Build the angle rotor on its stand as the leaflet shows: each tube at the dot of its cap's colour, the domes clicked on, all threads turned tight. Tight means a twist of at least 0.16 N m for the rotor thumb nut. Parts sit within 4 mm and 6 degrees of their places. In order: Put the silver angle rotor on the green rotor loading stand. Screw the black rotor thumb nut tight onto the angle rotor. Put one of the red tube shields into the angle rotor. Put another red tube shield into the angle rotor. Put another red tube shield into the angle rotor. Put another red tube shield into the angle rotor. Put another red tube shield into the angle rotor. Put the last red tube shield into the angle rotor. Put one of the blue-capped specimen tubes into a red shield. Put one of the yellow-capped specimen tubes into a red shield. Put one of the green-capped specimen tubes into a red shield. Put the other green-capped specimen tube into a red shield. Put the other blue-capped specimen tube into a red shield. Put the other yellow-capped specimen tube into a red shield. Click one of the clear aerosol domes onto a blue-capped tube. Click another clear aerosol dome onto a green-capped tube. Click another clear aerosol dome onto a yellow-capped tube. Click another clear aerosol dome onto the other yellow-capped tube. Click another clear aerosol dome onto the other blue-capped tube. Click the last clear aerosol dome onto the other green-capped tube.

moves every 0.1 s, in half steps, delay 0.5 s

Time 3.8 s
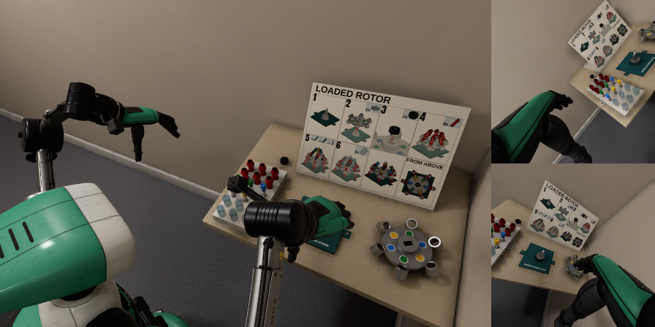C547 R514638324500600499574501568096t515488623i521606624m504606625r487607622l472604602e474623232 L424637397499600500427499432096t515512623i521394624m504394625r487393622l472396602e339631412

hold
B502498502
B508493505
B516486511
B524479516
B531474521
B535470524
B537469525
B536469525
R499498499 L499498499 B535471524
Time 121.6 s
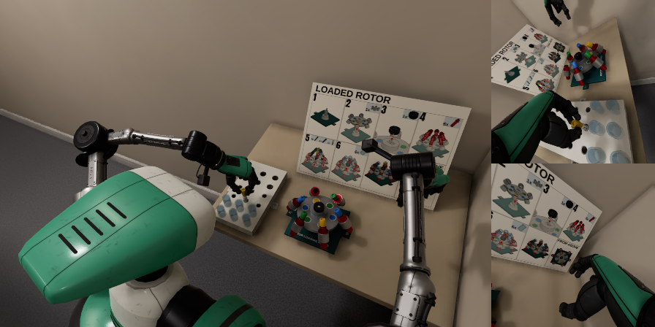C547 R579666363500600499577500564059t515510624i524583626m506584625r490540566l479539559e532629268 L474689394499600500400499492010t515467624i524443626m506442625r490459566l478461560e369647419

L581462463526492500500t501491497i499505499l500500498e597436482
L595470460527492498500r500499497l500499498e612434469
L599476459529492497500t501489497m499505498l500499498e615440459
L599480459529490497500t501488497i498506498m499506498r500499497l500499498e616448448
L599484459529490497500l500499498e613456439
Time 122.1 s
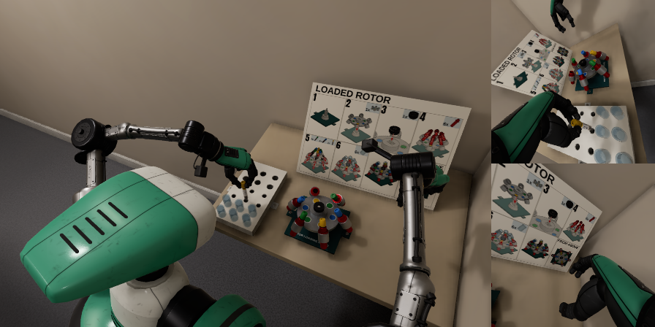C547 R579665363500600499577500564059t515510624i524583626m506584625r490540566l479539559e532630268 L475679394499600501400499491008t515465624i524442625m506442625r490459562l479460556e372642418

L599486459529490497500r500499498l500499498e608468433
L597490463529492497500e602478428
L590494467526492497500e594486425
L576498476520494496500e576494435
L557502484516494497500
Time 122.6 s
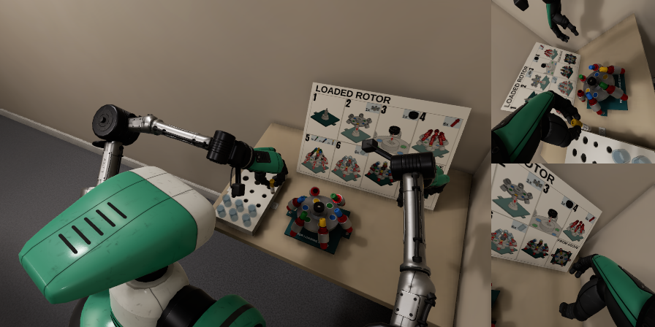C547 R579666363500600499577500564059t515510624i524583626m506584625r490540566l479539559e532629268 L498671386499597524401503484008t515464624i524442625m506442625r490459558l478459553e398627410

L536508493512498498500
L520512502507498499500e520514493
L507512505e509514505
L501504504502500499500
hold
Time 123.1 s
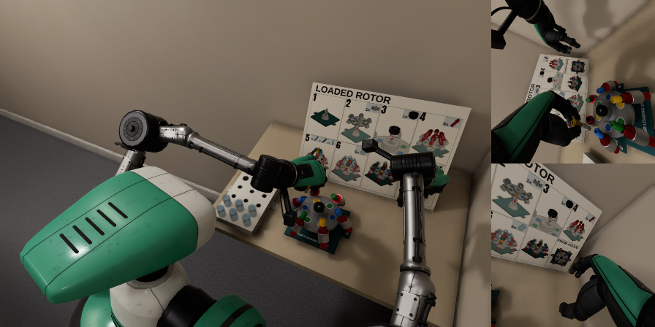C547 R579666363500600499577500564059t515510624i524583626m506584625r490540566l479539559e532629268 L521669378498589545403508478008t515464624i523442625m506442625r490458556l478458551e423622392

L500498500t500489496r499499500
hold
hold
hold
hold
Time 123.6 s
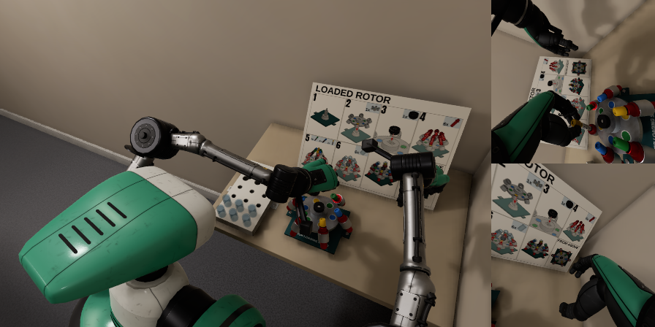C547 R579666363500600499577500564059t515510624i524583626m506584625r490540566l479539559e532629268 L526671378497587550403510477008t515464624i523442625m506442625r490458556l478458551e429624389

hold
L500500500
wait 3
L498502501503500497500
L500506503505502496500e499510511
L499514508e502524522
L500524516
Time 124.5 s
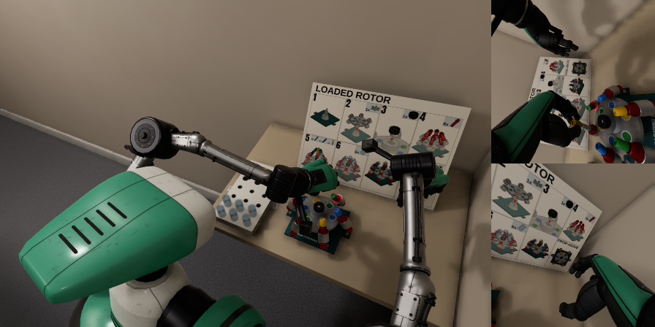C547 R579666363500600499577500564059t515510624i524583626m506584625r490540566l479539559e532629268 L526671378498587550403511477008t515464624i523442625m506442625r489457556l478458551e429624389

L499536521
L500542526502500499500
L500544526
L500542526t500492498i500505499m500505498
L500532518t500497499i500502499m500502499
L499520511t500501500i500499500m500499500
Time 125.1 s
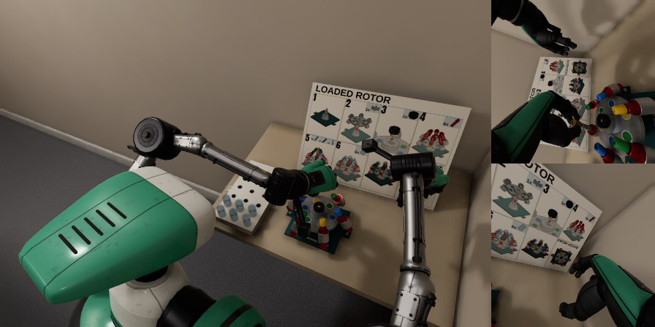C547 R579666363500600499577500564059t515510624i524583626m506584625r490540566l479539559e532629268 L526674379499586552403513478008t515464624i523442625m506442625r489457556l478458551e429628392

L498506504t500501500i499498500
L498502501t500501500i499497500m500498500
Lt500502500i500497500m500497500
Lt500503500i500496500m500496500
Lr500501501l500501501
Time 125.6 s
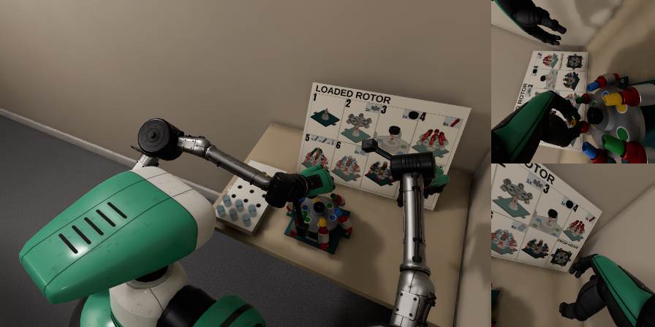C547 R579666363500600499577500564059t515510624i524583626m506584625r490540566l479539559e532629268 L527684385500585552403513479008t514465624i524442626m506442625r489457556l478458551e429632396

Lr500501502
L499488493499500498500t501501500r500502506l500501504
L499472483497502500500r500501504l501503505
L482454476491504502500m501500500l501502505e482478500
L454440473481508503500i501500500r500500502l501501504e456474519
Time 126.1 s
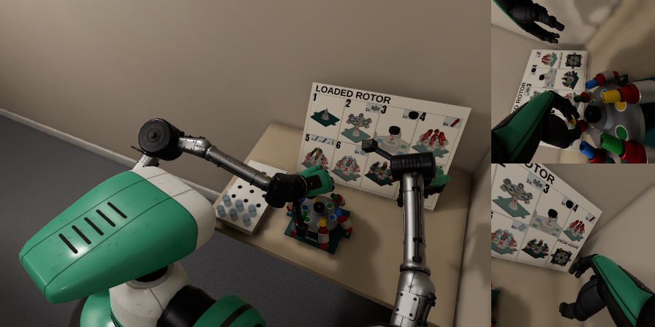C547 R579666363500600499577500564059t515510624i524583626m506584625r490540566l479539559e532629268 L526685386500585552403513479015t514468624i523438625m506438625r489457556l478458551e429633397

L424442477473510502500t500505500i501496500m500496500e429482543
L399458488470514504500r500500502e408496561
L387480498468514506500i500497500r500500502l501500501e396510566
L382498505468514506500t500501500r500500502e389528566
L384514508467514507500r500500502l500500501e386542561
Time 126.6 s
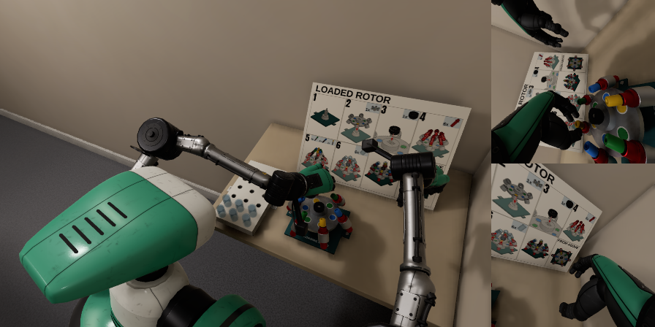C547 R579666363500600499577500564059t515510624i524583626m506584625r490540566l479539559e532629268 L526681383500587550403512479019t515470624i523436626m506436625r490459561l478461556e427631396

L387528511467514507500e383552553
L401542512468512506500r500501501
L422554510473512505500
L448560507478510505500
L475552505485506504500
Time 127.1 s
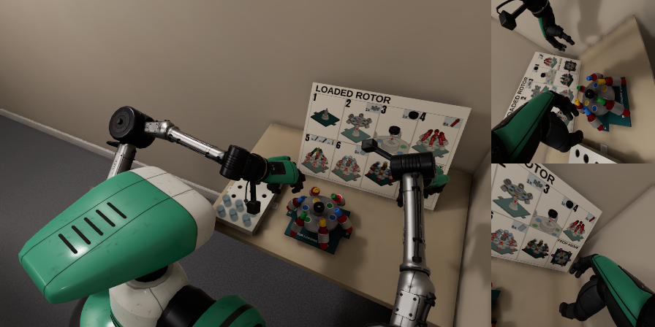C547 R579666363500600499577500564059t515510624i524583626m506584625r490540566l479539559e532629268 L502673380502596527401506488027t515474624i524432626m506432625r490459564l479461559e405631410

L494534502
L500516500
hold
hold
hold
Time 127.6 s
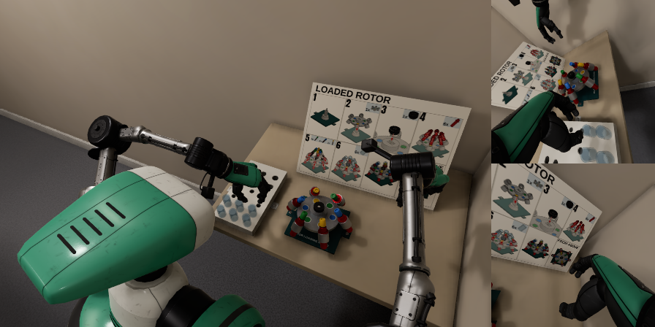C547 R579665363500600499577500564059t515510624i524583626m506584625r490540566l479539559e532629268 L480684381500600502400501498027t515474624i524432626m506432625r490460566l478461560e381644420

hold
L499506498
L499514498
L497522500
L500522500t500497500i500503500m500503500
L500518500t500495500i500506500m500505500
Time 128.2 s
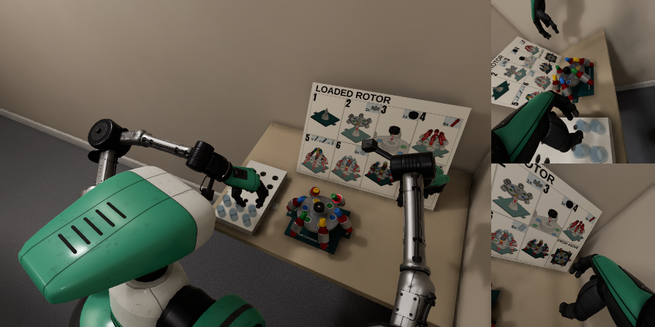C547 R579666363500600499577500564059t515510624i524583626m506584625r490540566l479539559e532629268 L479688381499600500400499499027t515474624i524432626m506432625r490460566l478461560e380647420

L500514500m500505500e500500500
Lt500496500i500506500m500505500e499496498
Lt500498499i499502499m500501499
Lt501492498i499504499m500502499r500499499l501499498
L499498498t502486496i499506498m500504498r500500497
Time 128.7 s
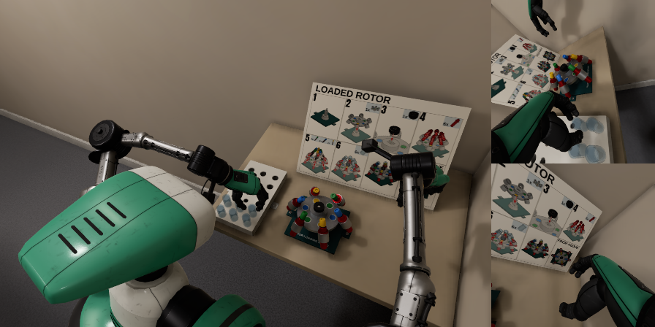C547 R579666363500600499577500564059t515510624i524583626m506584625r490540566l479539559e532629268 L479692381499600499400499498024t515473624i524434626m506434625r490460566l478461560e379649421

L502482499501498502500t502485496i499507498m500506498l501500497
L506462498504492505500i499508497m500507497r500500497l501500497
L523444494509484508500i498509497r500500497
L542434488516476513500r500500497l500500498
L561434486518472516500i498508498m500506498r500500497l500500498
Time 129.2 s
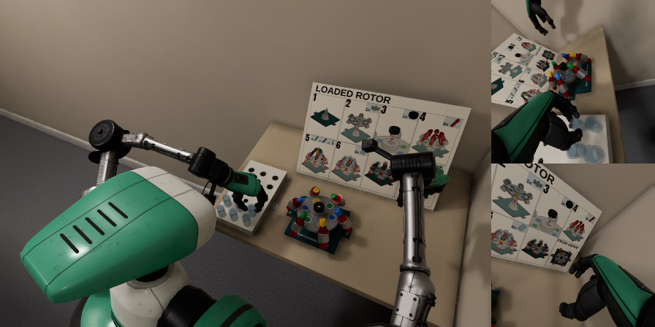C547 R579665363500600499577500564059t515510624i524583626m506584625r490540566l479539559e532630268 L479694381499600500400499499018t515471624i524437626m506437625r490460565l479461559e379649421

L572440484520470517500e612422444
L580450483520470517500r500499497l500499498
L584456482521470516500
L587464482521470516500
L592470486520470515500r500499499l500499499
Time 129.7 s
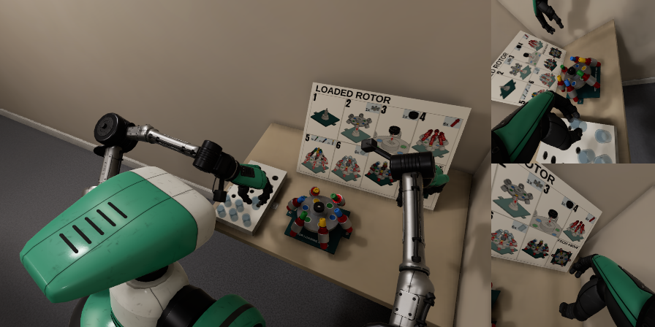C547 R579665363500600499577500564059t515510624i524583626m506584625r490540566l479539559e532630268 L484682380492599507401493486017t515470624i524438625m506438625r490460560l479461555e388641418

L593478487520470515500e617504397
L590490490520470515500e614524390
L573512494517474514500r500499499l500499499
L550528500515478511500
L521532506511486507500e535536471
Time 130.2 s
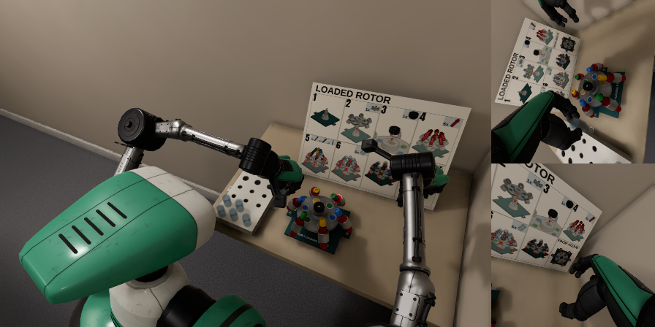C547 R579666363500600499577500564059t515510624i524583626m506584625r490540566l479539559e532629268 L504670377474595519411483458017t515470624i524438626m506438625r490459557l478460552e417626401

L501526507507492502500
L494516508503496500500
L495506504
hold
hold
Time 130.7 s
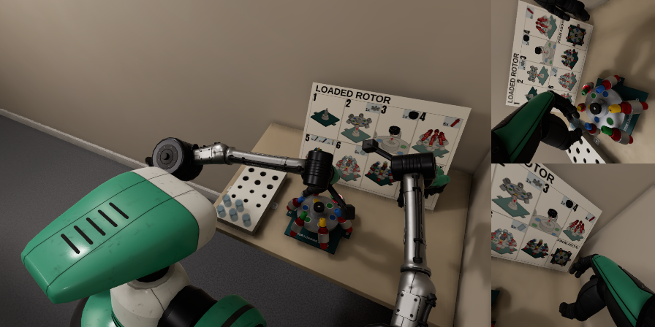C547 R579666363500600499577500564059t515510624i524583626m506584625r490540566l479539559e532630268 L522671376457587524425481437017t515470624i524438626m506438625r490458556l478458551e442631376

hold
hold
hold
L497502503497500497500
L495508507496498495500
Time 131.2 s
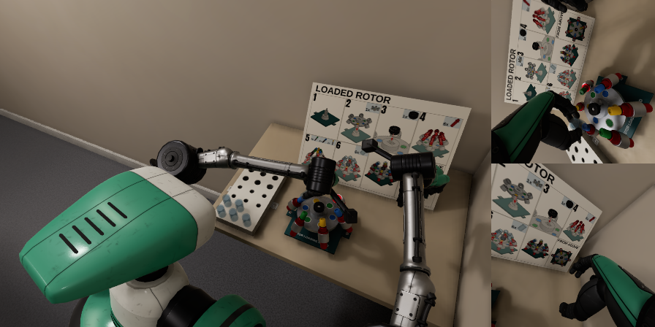C547 R579666363500600499577500564059t515510624i524583626m506584625r490540566l479539559e532629268 L521674376456586525427482435017t515470624i524438626m506438625r490458556l478458551e444634376

L492514509
L491520508497500500500
L487524506
L485528507
L485526507
L489520506
L494510502
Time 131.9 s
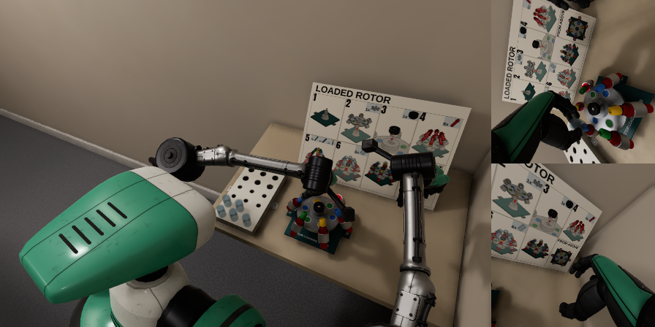C547 R579666363500600499577500564059t515510624i524583626m506584625r490540566l479539559e532629268 L520676378458588523427482434017t515470624i524438626m506438625r490458556l478458551e443634379

hold
hold
L495506504t502482494i499510497m499508497
L491514505t504467486i498517493m499515493r500500501l501501501
L489518506t506455475i496524489m499522489
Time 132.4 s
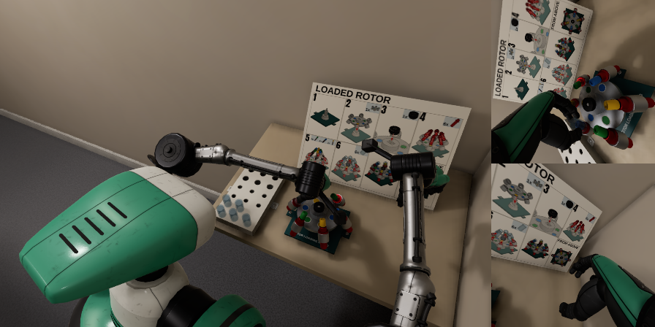C547 R579666363500600499577500564059t515510624i524583626m506584625r490540566l479539559e532629268 L517682379458588522427481435017t515470624i524438626m506438625r490458556l478458551e440636385

L489522506r499499500
L486528509m500522489e495520522
L485532510t507457475i494523490m500523488l500499499e498528525
L485532513
L490526513498498501500t505467484i493515494m502518492
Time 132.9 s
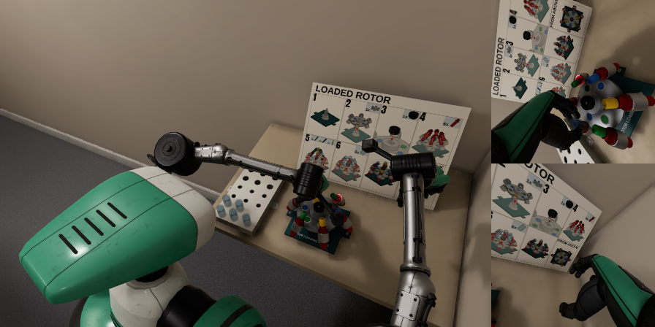C547 R579665362500600499577500564059t515510624i524583626m506584625r490540566l479539559e532629268 L516684380458588522426482435015t515469624i525439625m505438625r490458557l478458551e440636386

L501510507t501489497i494502499m501507498l500501500
L508494504t499502501i498496501m500501500l500501501
L507488505t500502500i500496500m501500500
Lt500502500i500496500m500499500
Lt500502500i499497500m500499500
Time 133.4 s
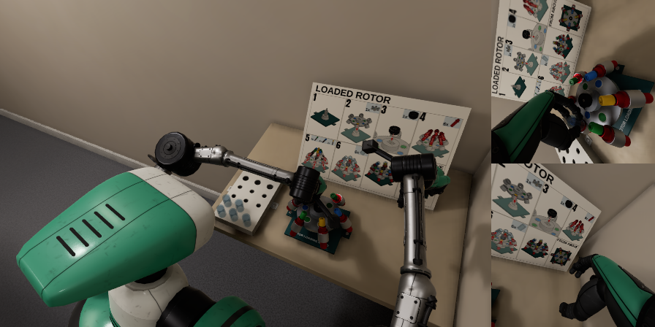C547 R579665362500600499577500564059t515510624i524583626m506584625r490540566l479539559e532629268 L515685379459588523426483435008t515465622i530446623m503437625r490457556l478458551e439639389

Lt500504500i500494500m500496500r500501501l501500501
Lt501505501i499494501m502496500r500500502
Li497496501m503497500r501503504l501502503
Lm503500500r501503504l501502504
L502500499r500501503l500501502
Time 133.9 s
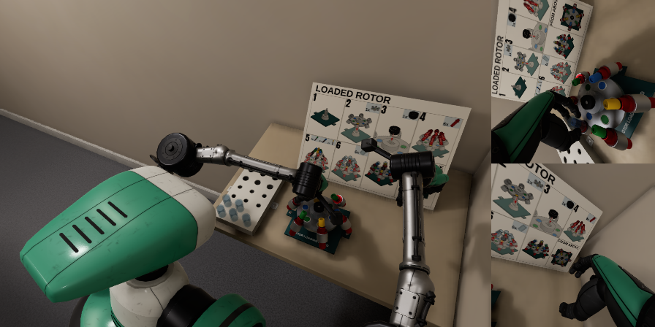C547 R579666363500600499577500564059t515510624i524583626m506584625r490540566l479539559e532629268 L516684380458588522427481434017t514469623i527438624m502436625r489457556l478459552e440639388

Lr500500502l500500502
Lr500500502
Lr500500502l501500502
Lr500500502
Lr500500502l500500502
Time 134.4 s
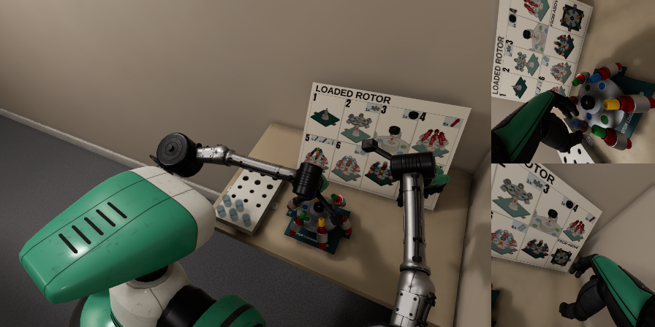C547 R579665363500600499577500564059t515510624i524583626m506584625r490540566l479539559e532629268 L516684380458588522427482434027t515475624i524432626m505432625r490460561l479461555e440639387

L505490496r500500502l500500502
L511474491500502500500
L504456486496510495500
L482442481490520491500
L453444482484526484500e435462557
L428460485482530484500e415470576
L411482490482530484500e402492589
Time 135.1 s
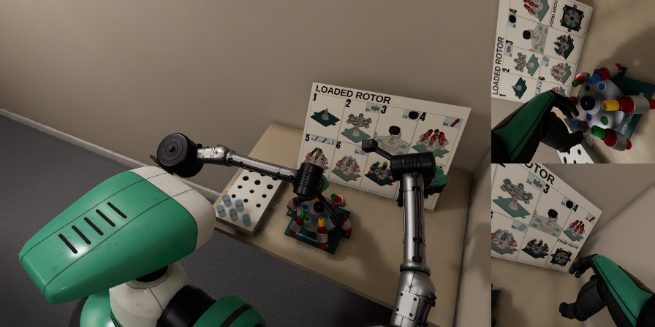C547 R579666363500600499577500564059t515510624i524583626m506584625r490540566l479539559e532629268 L517683380458588522427482434027t515475624i524432626m506432625r490460565l478461559e441639387

L406494493482532484500e400512589
L404504494483530486500
L405514496483530486500
L409524497481530487500
L412532498480532485500
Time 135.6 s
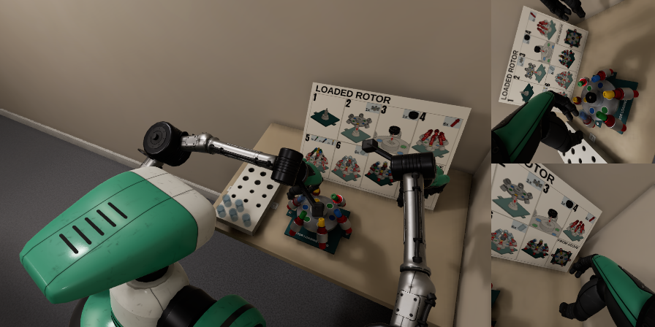C547 R579666363500600499577500564059t515510624i524583626m506584625r490540566l479539559e532630268 L511672375470593520415483449027t515475624i524432626m506432625r490460566l479461559e430633395

L422542497481530487500
L438552500484528487500e400564533
L459556500487522490500e423554520
L478548502491514495500
L493534501495506497500
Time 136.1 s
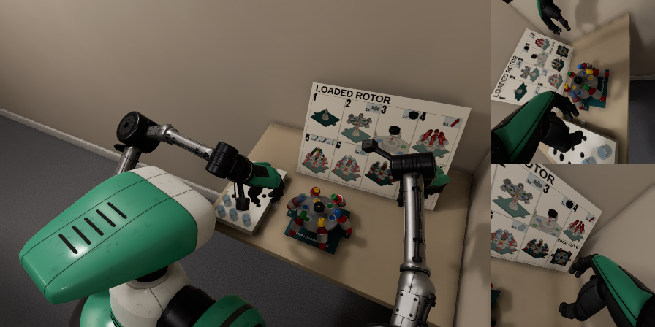C547 R579666363500600499577500564059t515510624i524583626m506584625r490540566l479539559e532629268 L488674373487598512403490476027t515475624i524432626m506433625r490460566l479461559e405639414

L500516500497502500500
hold
hold
hold
hold
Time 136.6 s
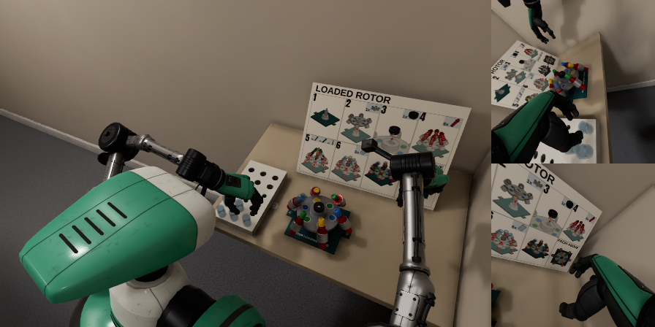C547 R579665363500600499577500564059t515510624i524583626m506584625r490540566l479539559e532630268 L475686373499600501400499498027t515475624i524432626m506433625r490460566l479461559e384654422

L498506501
L498514501
L497520500500502500500
L499522498t500497500i500503500m501502500
L499520498t500495500i500506500m501505500
L500514500t500495500m500505500
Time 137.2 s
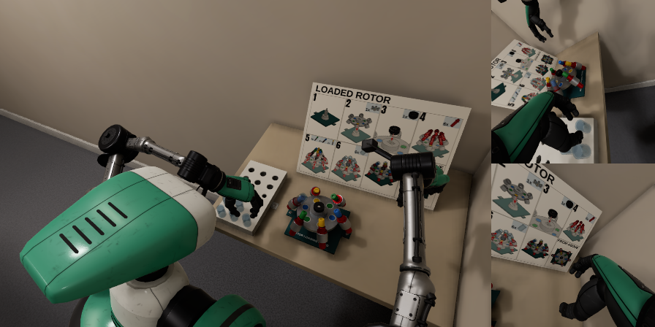C547 R579666363500600499577500564059t515510624i524583626m506584625r490540566l479539559e532629268 L475688373499600500400499499027t515475624i524432626m506433625r490460566l479461559e383655422

L500506500t500496500i500506500m500505500
Li499502499m500501499
Lt501492497i499504498m500503498r500500498l500500499
L500500500t502486496i499506498m499505498r500500497l501500497
L503484500498500501500t502486496i499507498r500500497
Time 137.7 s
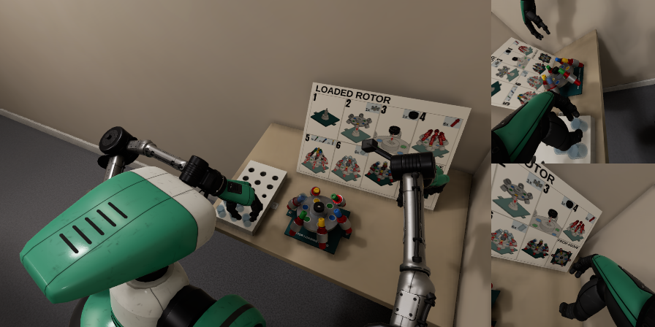C547 R579666363500600499577500564059t515510624i524583626m506584625r490540566l479539559e532629268 L475693373499600500400499499021t515471624i524436626m507436625r490460566l479461559e382657423

L510466499497504505500i499508498m500506498r500500497l501499497
L536448499492508512500t501487496r500500497
L565440500486512517500r500500497l500500498
L589442501481516521500r500500497l500500498e604474481
L602446501479518522500
L609452500481518524500r500499498l500499498
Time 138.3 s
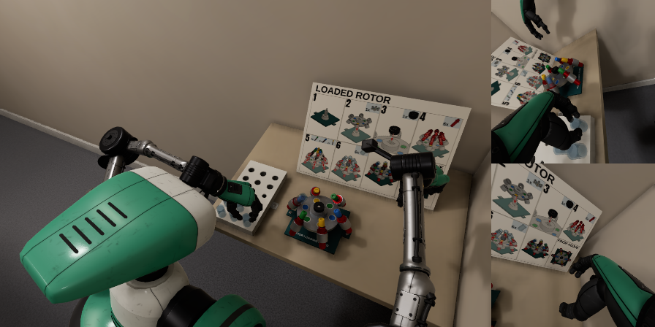C547 R579666363500600499577500564059t515510624i524583626m506584625r490540566l479539559e532629268 L475692373499600499400499499017t515469624i524437625m506437625r490460563l479461557e383658423

L611460499481518524500
L604468500481516521500
L595476499484514518500r499499499l500499499
L583486496486512517500e598482411
L572498492489510515500e587476404
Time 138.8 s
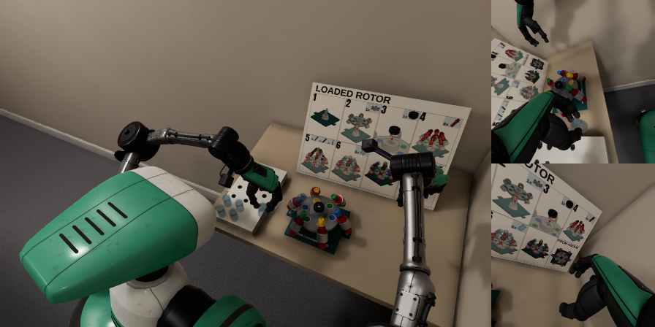C547 R579666363500600499577500564059t515510624i524583626m506584625r490540566l479539559e532629268 L491679373483598488402484511017t515469624i525438626m506437625r491460559l479460554e403652419

L550508492491506510500r500499499l500500499e558484423
L523518494494504505500e529498463
L504518499
hold
L498500501
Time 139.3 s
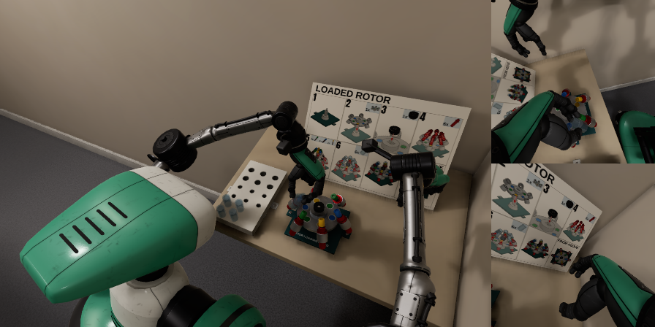C547 R579666363500600499577500564059t515510624i524583626m506584625r490540566l479539559e532629268 L515671372462590478409469529017t515469624i525438626m506437625r490458557l478458552e433648401

hold
hold
hold
hold
hold
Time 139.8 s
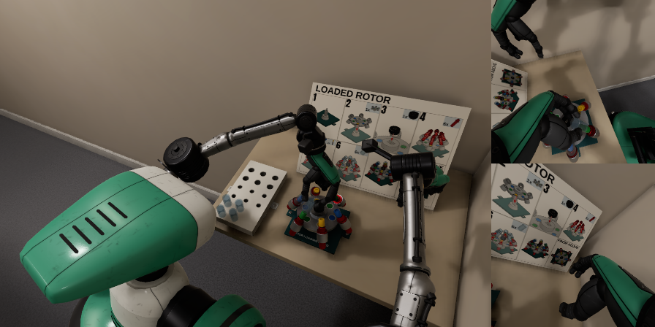C547 R579666363500600499577500564059t515510624i524583626m506584625r490540566l479539559e532629268 L521674370457587475412466534017t515469624i525438626m506437625r490458556l478458551e441647391

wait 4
L496502501498500501500
L493508501e491500510
L490514501e486500517
L489518496e481500521
L486524493t500487496i498509497r500499500e479506525
L485528492e478510526
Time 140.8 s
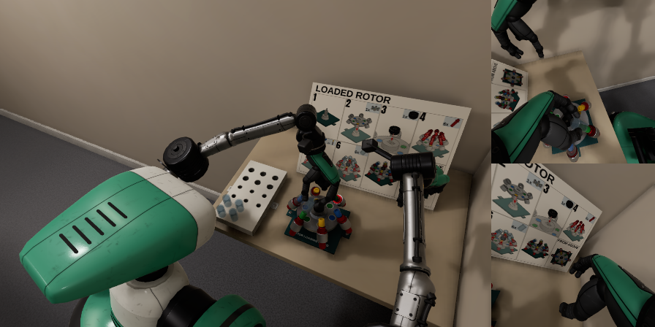C547 R579666363500600499577500564059t515510624i524583626m506584625r490540566l479539559e532629268 L521674370457587475412466533017t515469624i525438626m506437625r490458556l478458551e441647391

L486526493e482514523
L488520495e487516519
hold
hold
hold
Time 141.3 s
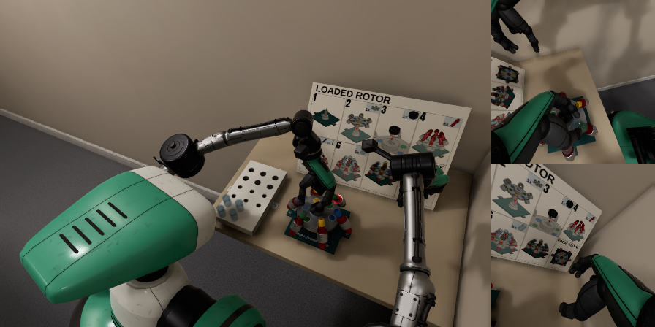C547 R579666363500600499577500564059t515510624i524583626m506584625r490540566l479539559e532629268 L518679369456586474412466534017t515469624i524438625m506437625r490457556l478458551e438648395

hold
hold
L499502498
L496508498t503476491i497514495m499512495r500500501l501500501
L492514496t505461481i496521491m499519491
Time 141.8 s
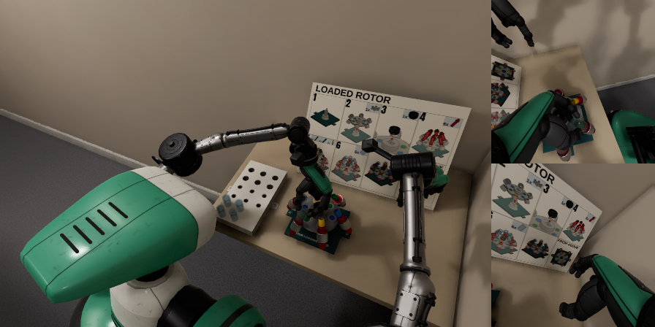C547 R579666363500600499577500564059t515510624i524583626m506584625r490540566l479539559e532630268 L517683369457586474412466534017t514469624i524438625m506437625r490457556l478458551e435650399

L491518495t506456476i496525489m499522489
L488524495500500500500r500500499
L486530493t507457476m500521489l500500499
L483534496t507457475
L483536496
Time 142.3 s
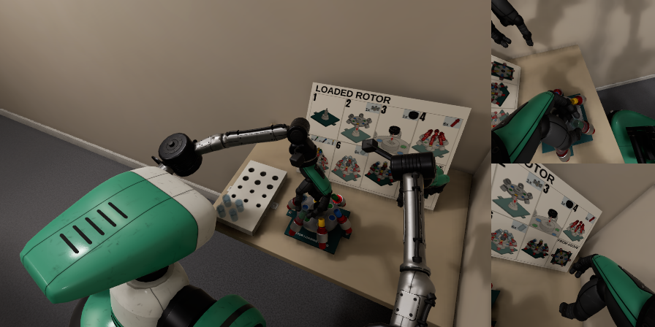C547 R579666363500600499577500564059t515510624i524583626m506584625r490540566l479539559e532629268 L516683368457586474412466534016t514469624i524438625m506438625r490457557l478458551e435650400

L484528490t501465483i503521492m499515493
L492512494t499488496i501507498m499506498
L499496498t499501500i498500500m499500500
L502492499t499501500i497499499m499499500
L500494500t499501500m500498500
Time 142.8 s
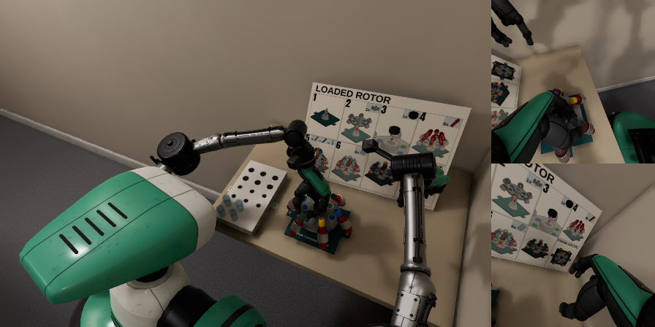C547 R579666363500600499577501564059t515510624i524583626m506584625r490540566l479539559e532629268 L516685368459587473411468533015t519468623i517437625m507439623r490457556l478458551e433651402

Lt499501500i499498500m500498501
Lt499503500m500498501r500500501l500500501
L500498500i499500500
Lt499503500i501500500m501498500r500501502l501501502
Lt498501501i503500500m501497501r500500503l501502504
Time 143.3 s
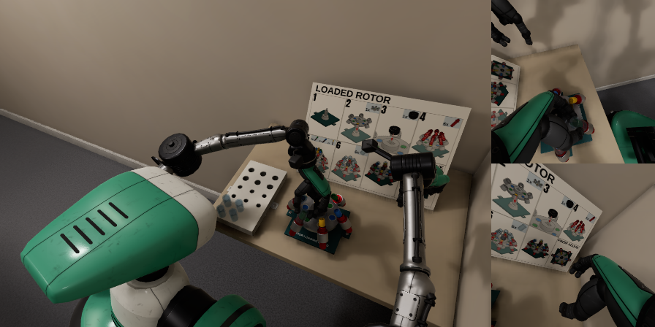C547 R579666363500600499577500564059t515510624i524583626m506584625r490540566l479539559e532630268 L516684368457586474412466534020t519471624i517434625m505438623r490457556l478458551e434652401

L500498500i505499500m501497501r500502506l500501504
Lt498500500r500500504l500501503
Lt499500500i503500500m500499500r500500502
L500500500m500499500r500500502l500500502
Li501500500l500500502
